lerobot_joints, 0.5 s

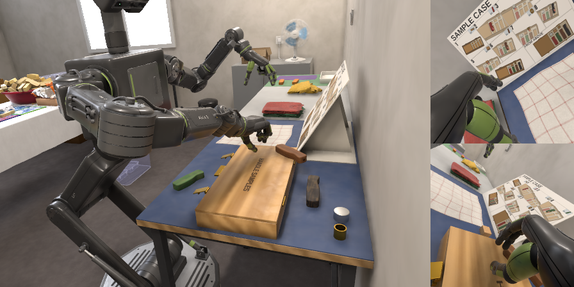R joints 87 36 -105 114 38 -18 48, 433 61 87, 17 40 -90, 36 82 44, 27, tips 15 26 125, 24 68 125, 6 68 125, -10 41 66, -22 39 60. L joints -13 67 50 120 76 -95 12, 351 464 198, 0 0 -100, -100 0 0, 96, tips 15 12 123, 23 -106 124, 6 -106 125, -10 -40 67, -21 -39 60. Torso joints 334. Base. Camera 634 -781 446, -35 86 -37, 93 35 -9
{"right_j1.pos": 86.6, "right_j2.pos": 35.5, "right_j3.pos": -104.6, "right_j4.pos": 114.5, "right_j5.pos": 38.1, "right_j6.pos": -18.4, "right_j7.pos": 47.7, "right_grip.pos": 28, "right_thumb_x.pos": 15.1, "right_thumb_y.pos": 25.6, "right_thumb_z.pos": 124.7, "right_index_x.pos": 23.8, "right_index_y.pos": 67.6, "right_index_z.pos": 125.1, "right_middle_x.pos": 6.0, "right_middle_y.pos": 67.5, "right_middle_z.pos": 125.1, "right_ring_x.pos": -9.5, "right_ring_y.pos": 40.5, "right_ring_z.pos": 65.9, "right_little_x.pos": -21.6, "right_little_y.pos": 39.2, "right_little_z.pos": 59.7, "left_j1.pos": -12.9, "left_j2.pos": 67.0, "left_j3.pos": 50.0, "left_j4.pos": 120.0, "left_j5.pos": 76.3, "left_j6.pos": -95.4, "left_j7.pos": 11.7, "left_grip.pos": 100, "left_thumb_x.pos": 15.1, "left_thumb_y.pos": 12.3, "left_thumb_z.pos": 123.0, "left_index_x.pos": 23.2, "left_index_y.pos": -105.5, "left_index_z.pos": 124.3, "left_middle_x.pos": 5.9, "left_middle_y.pos": -106.2, "left_middle_z.pos": 125.3, "left_ring_x.pos": -10.1, "left_ring_y.pos": -40.3, "left_ring_z.pos": 66.7, "left_little_x.pos": -21.1, "left_little_y.pos": -38.9, "left_little_z.pos": 59.7, "t1.pos": 333.8, "forward.pos": 0.0, "left.pos": 0.0, "turn_left.pos": 0.0}

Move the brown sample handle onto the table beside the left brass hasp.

{"right_j1.pos": 106.8, "right_j2.pos": 23.1, "right_j3.pos": -117.7, "right_j4.pos": 103.1, "right_j5.pos": 69.7, "right_j6.pos": -23.8, "right_j7.pos": 41.4, "right_grip.pos": 53, "right_thumb_x.pos": 15.1, "right_thumb_y.pos": 13.6, "right_thumb_z.pos": 124.6, "right_index_x.pos": 23.7, "right_index_y.pos": 78.9, "right_index_z.pos": 125.0, "right_middle_x.pos": 6.0, "right_middle_y.pos": 79.9, "right_middle_z.pos": 125.1, "right_ring_x.pos": -9.5, "right_ring_y.pos": 40.7, "right_ring_z.pos": 65.3, "right_little_x.pos": -21.4, "right_little_y.pos": 39.8, "right_little_z.pos": 59.3, "left_j1.pos": -12.9, "left_j2.pos": 67.0, "left_j3.pos": 50.0, "left_j4.pos": 120.0, "left_j5.pos": 76.3, "left_j6.pos": -95.4, "left_j7.pos": 11.6, "left_grip.pos": 100, "left_thumb_x.pos": 15.0, "left_thumb_y.pos": 12.0, "left_thumb_z.pos": 123.1, "left_index_x.pos": 23.1, "left_index_y.pos": -105.6, "left_index_z.pos": 124.2, "left_middle_x.pos": 6.0, "left_middle_y.pos": -106.2, "left_middle_z.pos": 125.3, "left_ring_x.pos": -10.1, "left_ring_y.pos": -40.4, "left_ring_z.pos": 66.4, "left_little_x.pos": -20.8, "left_little_y.pos": -38.9, "left_little_z.pos": 59.7, "t1.pos": 333.8, "forward.pos": 0.0, "left.pos": -0.1, "turn_left.pos": 0.0}
